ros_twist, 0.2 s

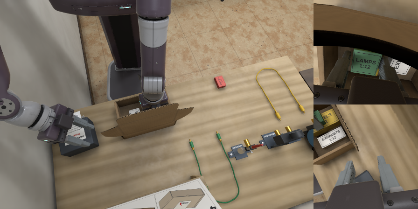R 615 -61 184, 18 54 -82, 98 -13 13, 45. L 493 155 50, 0 0 -100, 22 -97 0, 56. Base. Camera 741 140 729, -37 4 -93, 7 100 2

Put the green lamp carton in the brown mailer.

right_twist: {linear: {x: 0.000, y: 0.000, z: 0.000}, angular: {x: 0.00, y: 0.00, z: 0.00}}
right_gripper: {position: 0.045}
left_twist: {linear: {x: 0.000, y: -0.001, z: 0.005}, angular: {x: 0.00, y: 0.00, z: 0.00}}
left_gripper: {position: 0.062}
cmd_vel: {linear: {x: 0.000, y: 0.000}, angular: {z: 0.00}}
